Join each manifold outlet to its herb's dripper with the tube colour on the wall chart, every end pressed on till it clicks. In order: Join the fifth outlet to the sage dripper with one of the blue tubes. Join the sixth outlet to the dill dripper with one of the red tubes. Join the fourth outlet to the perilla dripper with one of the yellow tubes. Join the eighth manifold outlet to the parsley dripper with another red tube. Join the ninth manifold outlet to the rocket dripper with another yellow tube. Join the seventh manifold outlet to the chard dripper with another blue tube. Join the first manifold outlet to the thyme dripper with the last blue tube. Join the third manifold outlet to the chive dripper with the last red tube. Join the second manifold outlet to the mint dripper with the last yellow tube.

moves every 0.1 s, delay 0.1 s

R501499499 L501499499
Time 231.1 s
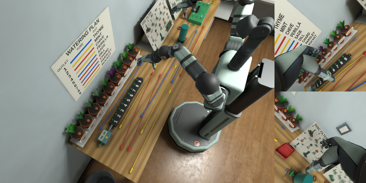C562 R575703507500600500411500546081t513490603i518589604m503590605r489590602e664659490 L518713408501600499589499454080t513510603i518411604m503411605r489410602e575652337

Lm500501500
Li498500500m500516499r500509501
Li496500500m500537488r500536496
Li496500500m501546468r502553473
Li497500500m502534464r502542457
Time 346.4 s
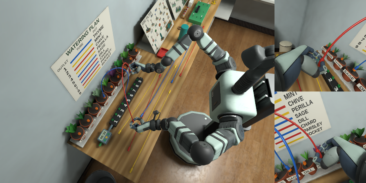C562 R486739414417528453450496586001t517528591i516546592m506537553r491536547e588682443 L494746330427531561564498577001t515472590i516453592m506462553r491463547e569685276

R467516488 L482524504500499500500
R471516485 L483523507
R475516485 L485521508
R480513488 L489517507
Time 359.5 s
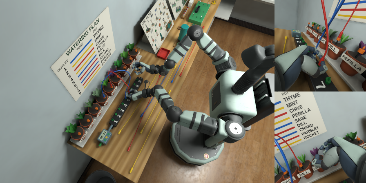C562 R495739416412524459455486588011t515523590i514556592m505536562r491534555e587682443 L486777396427538557562501578001t516472590i519454591m506462553r491463547e555727334

Lt501484492i501515490
hold
hold
hold
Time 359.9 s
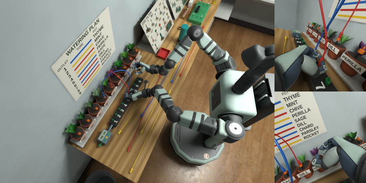C562 R495739416412524459455486588011t515523590i514556592m505536562r491534555e587682443 L485777396427538557562501578001t516471590i516453592m506462553r491463547e555727334

L503504499498500501500t502480487i504519485
L503506499496500502500t502479486i504520484
L503509500496500502500
L503511500496501502500
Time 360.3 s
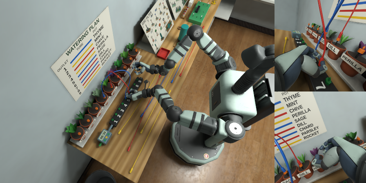C562 R495739416412524459455486588011t515523590i514556592m505536562r491534555e587682443 L485777396426537556562504578001t517471590i516453592m506462553r491463547e555728335

L503514499
R499500499 L503515499
L503513499
L503514499
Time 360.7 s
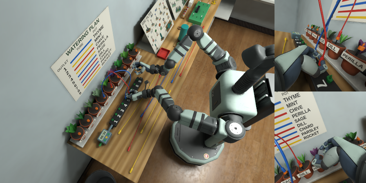C562 R495738416412524459455486588011t515523590i514556592m505536562r491534555e587682443 L485779396425537556562508578000t518470590i516453592m506462553r491463547e556729336

L503514499
hold
hold
L502510499
L502506499
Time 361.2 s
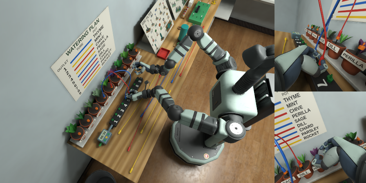C562 R495738416412524459455486588011t515523590i514556592m505536562r491534555e587683443 L485779396425537555562508578000t519470589i516453592m506462553r491463547e556729337

L502503499
L502500499
L501498499
L501497499
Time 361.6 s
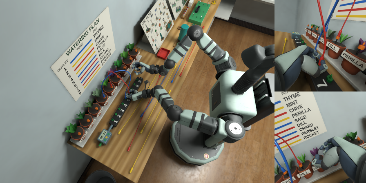C562 R495739416412525459455486588011t515523590i514556592m505536562r491534555e587683443 L485779397426538555562508578000t518470589i516453592m506462553r491463547e556729336

hold
Lt500482489i504519486
Lt500486492i503516490m500499499r500500499
Lt499490495i502512493
Lt500491496i502511494
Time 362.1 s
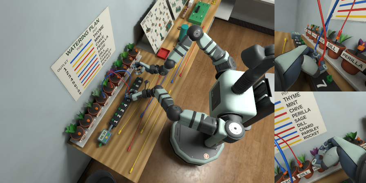C562 R495739416412524459455486588011t515523590i514556592m505536562r491534555e587682443 L485778397426538556562508578000t517470590i516453592m506462552r491463547e556728336

Lt500491495
Lt500490495m500501501
L500499499
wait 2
Lt501487493i503513491r500500501
L500498499t501484491i503515489
Lt502482490i504517488
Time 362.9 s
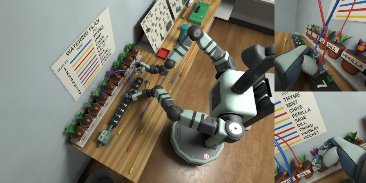C562 R495739416412524459455486588011t515523590i514556592m505536562r491534555e587682443 L485778396426538556563508578001t517471590i515453592m506462553r491463547e556728336

Lt502481488i505518486
Lt502479487i505520485
L501498499
Lt502484490i504516489
R503499499501500499500 L501499499t500494497i501506497
R504499500503499498500 Lt500501500i500500499
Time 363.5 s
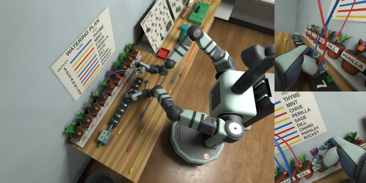C562 R495739416412525459455486588011t515523590i514556592m505536562r491534555e587682443 L485778397426538556562508578000t517471590i515453592m506462553r491463547e556728336

R505499501505498496500 L501500499i500499500
R506500501507497495500 L502500498t500501500
R507500502509496493500 L506499495i500499500
R508501502510495492500 L511497490t500503500i500498499
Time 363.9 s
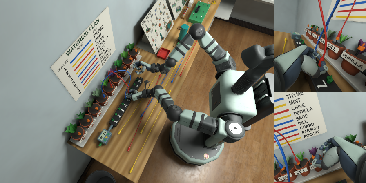C562 R497739417415533458451482586011t515523590i514556592m505536562r491534555e589679442 L485778396426538556562508578004t517473590i515451592m506462553r491463547e556728336

R509500503511495491500 L517496485499501500500t499507501i499492499m500501503r500501502
R510500503511495490500 L520495482498501499500t498505501i499493500m500500505r500502505
R510500503512495490500 L515494481494503498500t498502500m500500505r501502506
R509500502512495491500 L508494482490505496500t499499500i500499500m500500505r501501505
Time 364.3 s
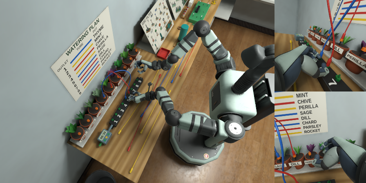C562 R501740419424550459442477578011t515523590i514556592m505536562r491534555e594674442 L492777390427540556564509577012t516479591i514444592m506463556r491465550e553728329

R509501502512495491500 L504494482487507495500m500500504r500501503
R509501503511495490500 L502493481486508494500m500500504r500500502
R510500503511495490500 L502493480485508494500
R510500503512494491500 L502493480485508493500r500500501
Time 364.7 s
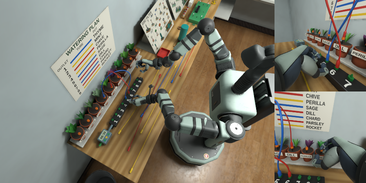C562 R504741420435567464434473570011t515523590i514556592m505536562r491534555e599669440 L493775382436555554572517567011t515478591i514444592m506463562r492466555e551722321

R509500503512494491500 L502494480485508493500
R508500503511495490500 L502494481485508494500
R509501503511495490500 L502494481485508494500
R509501502512495490500 L502493481485508493500
